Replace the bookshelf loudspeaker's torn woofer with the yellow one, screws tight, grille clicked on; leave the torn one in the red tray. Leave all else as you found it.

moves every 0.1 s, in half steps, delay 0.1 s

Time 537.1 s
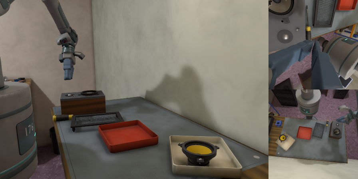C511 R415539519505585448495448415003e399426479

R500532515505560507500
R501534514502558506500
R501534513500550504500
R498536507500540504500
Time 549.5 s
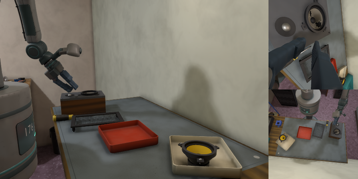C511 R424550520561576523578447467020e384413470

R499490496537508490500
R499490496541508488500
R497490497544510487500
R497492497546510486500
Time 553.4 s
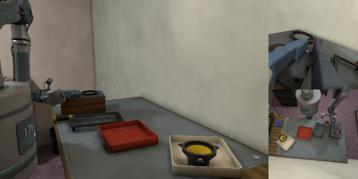C511 R427557522583506556556497417015e371459494

R499498498
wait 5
R499496498
hold
R497496499499498498500
hold
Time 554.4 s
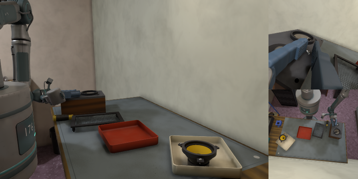C511 R427557522582506556557497418015e371459494

R496498500
R496498501
hold
R497498499
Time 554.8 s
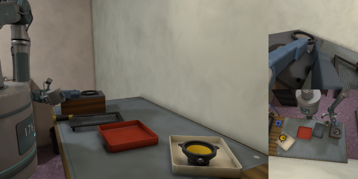C511 R426557523582505557557496418015e371460494

R497498499500498500500
hold
hold
hold
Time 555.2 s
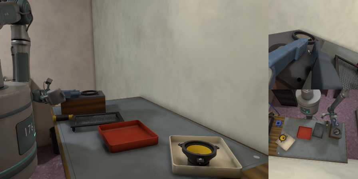C511 R426557523582505558558496419015e371460494

hold
R501498497500500500493
hold
hold
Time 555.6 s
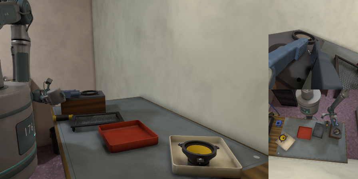C511 R426557523581505558558496419013e371460494

hold
R499498498502500499497
hold
hold
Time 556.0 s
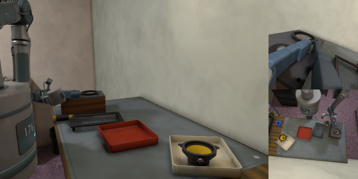C511 R426557523582505558558497419007e371460494

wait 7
R499496498
hold
R499494498
R499492498
R499492498
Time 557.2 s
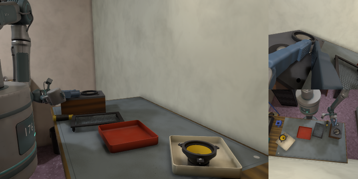C511 R426556523582505558558497419007e371460494

R499494498
R499494498
R499494498
hold
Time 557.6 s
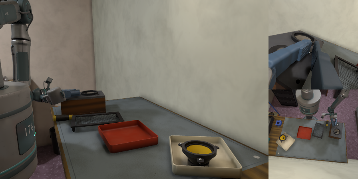C511 R426555523581505558558497419007e371459494

hold
hold
R499486498
R500474496497502499500
R509466486493506498500
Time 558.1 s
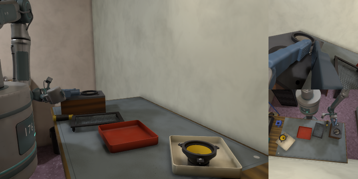C511 R426555523582505558558497419007e371458494

R522466474487510494500
R539468459477516492500
R555472444468522491500
R567476430461530490500
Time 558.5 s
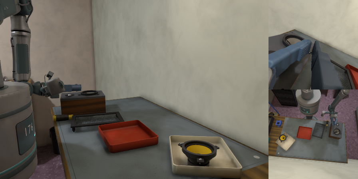C511 R431548518586508551551486415007e374449491

R573480419456534492500
R576482416455536496500
R578482415458538497500
R577486413460538503500
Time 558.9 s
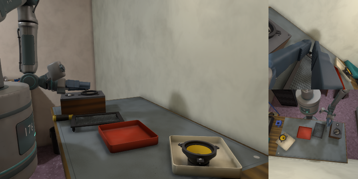C511 R447544502596515526530456415007e384440488

R576488414462540507500
R575490412466540511500
R573492413469540514500
R573494413473540519500
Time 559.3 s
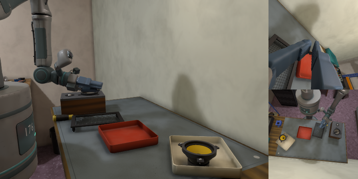C511 R464541483597522492509433426007e400433484

R572496416477540522500
R572496416482540524500
R570496416485538527500
R570498416490536528500
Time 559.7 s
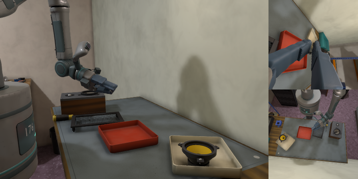C511 R479541467587531462501422438007e418427475

R568500417494534528500
R569502419499532530500
R570502421504530531500
R570504421507526529500
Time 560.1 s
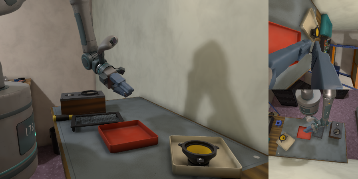C511 R497542447562547437504418443007e436423461

R569506423508522527500
R569506423512518525500
R571506424516516524500
R571508424517512521500
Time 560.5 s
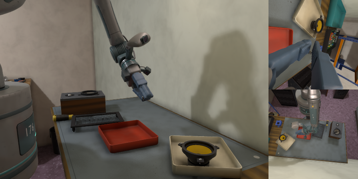C511 R513543430537563432511424436007e450421445

R572514426518508519500
R570520427518506519500
R571524429519502516500
R571530429520498512500
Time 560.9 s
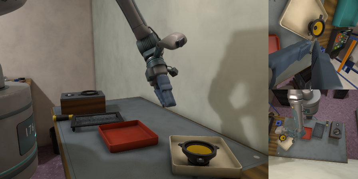C511 R527546415522575437516434427007e461424430

R570534431519498510500
R564536438517496506500
R558536445515494505500
R544536459512494502500
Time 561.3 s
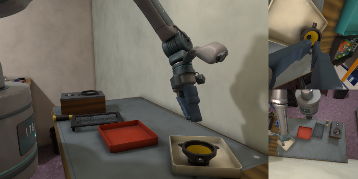C511 R545555399514586450523449417007e471431416

R530534473506496500500
R516528487504496499500
R507522497502498499500
R500512500
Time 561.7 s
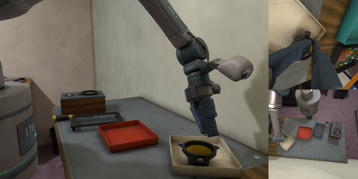C511 R552562392514589456527454415007e476438410

hold
hold
hold
hold
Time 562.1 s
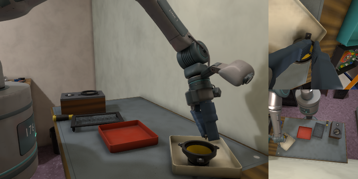C511 R553564392514589456527454415007e477440410

hold
hold
R499496503
hold
R496498501
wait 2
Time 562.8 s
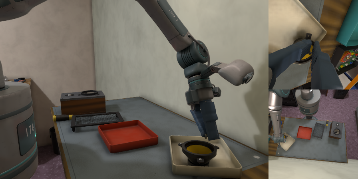C511 R553564392514589456527454415007e477440411

hold
R498482501
R498464501
R494448507497500499500
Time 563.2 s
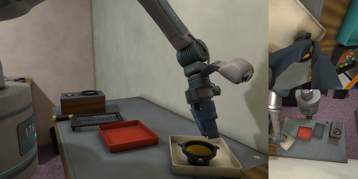C511 R553563392514589456527454415007e476439411

R491440514495500498500
R485432527489500494500
R478426537486502491500
R472422550481502486500
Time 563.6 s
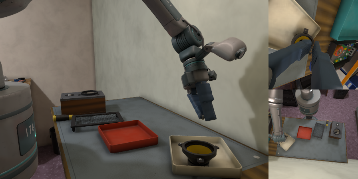C511 R551551395516587453525450417007e471431413

R469418557478500483500
R469418562477498479500
R469418562478498477500
R469418562479496474500
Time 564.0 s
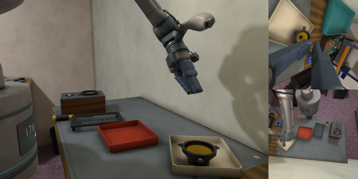C511 R544531409529574439516433427007e461421423

R469418562482494471500
R469418562485494467500
R469418562486492465500
R469418564489490461500
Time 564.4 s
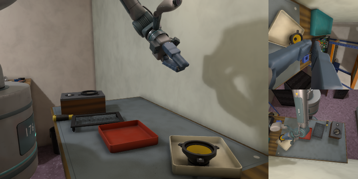C511 R538514423548556432502422437007e449412432

R469418564493488460500
R471416563496486458500
R471416563498484458500
R470418566502482456500
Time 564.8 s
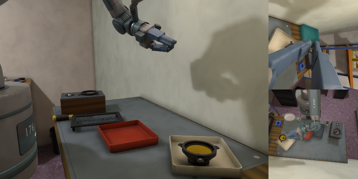C511 R531496438569534436483422440007e437406438

R470418566506480457500
R470416566510478455500
R468416566512476454500
R468416566516474455500
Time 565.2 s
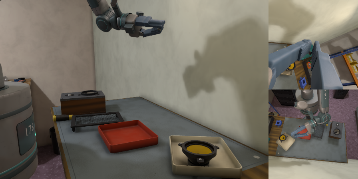C511 R525478454586511450469434431007e426401440

R468416566521474455500
R468416566524472456500
R467418569524470458500
R466416567529468458500
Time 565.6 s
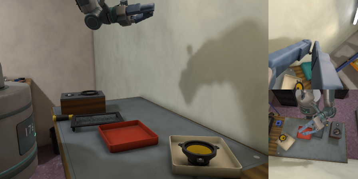C511 R519462467594491466466455418007e419398440

R466418565531468458500
R466422561529468460500
R469428557527468466500
R475438545523474471500
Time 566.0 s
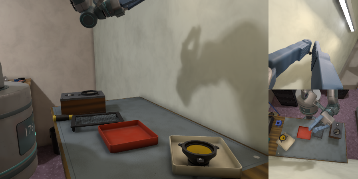C511 R511445482593467484478484404007e415396440

R478452532519480477500
R488474518510488487500
R495490504
hold
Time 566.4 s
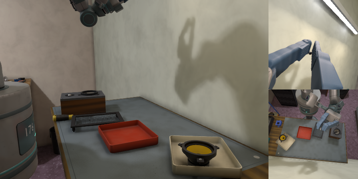C511 R507435491589454493492501400007e414396441

R499498496500500500500
hold
R497498497
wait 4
R498496494
R499496492
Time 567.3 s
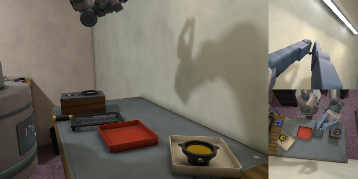C511 R507435491589454493492500400007e414396441

hold
hold
hold
R504514483513500506500
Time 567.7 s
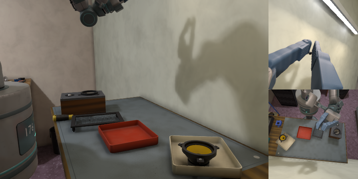C511 R507435490589454493492500400007e414396440

R511530468529500512500
R517542457542500518500
R519550451550500519500
R522556446555504519500
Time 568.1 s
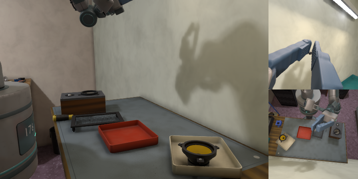C511 R510441485592463486492518402007e414396440

R523560444559508519500
R521558444560510517500
R519556445561512512500
R518556448560516511500
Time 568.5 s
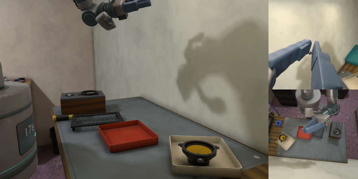C511 R515454473594485470484557420007e416396439

R518554448561520508500
R517552450561522506500
R515552451559522502500
R516550453558524501500
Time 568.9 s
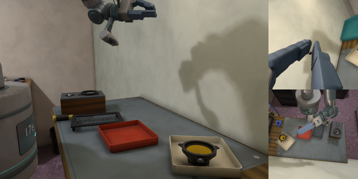C511 R520467462589508456471585457007e419397438

R516550453556528499500
R514548454555530498500
R513546456554532496500
R513544456553534494500
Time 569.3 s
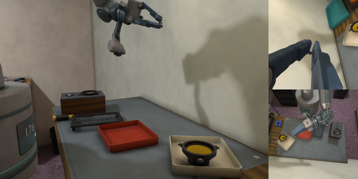C511 R524480452578530445469595509007e423398436

R513546458553534492500
R514546460550536491500
R512544459549538489500
R512544461547538488500
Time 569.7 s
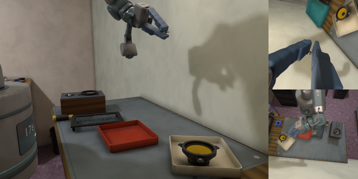C511 R528491443565548441484584552007e428399434

R512542461547540488500
R510542461545542489500
R510542461544544487500
R511542463542544486500
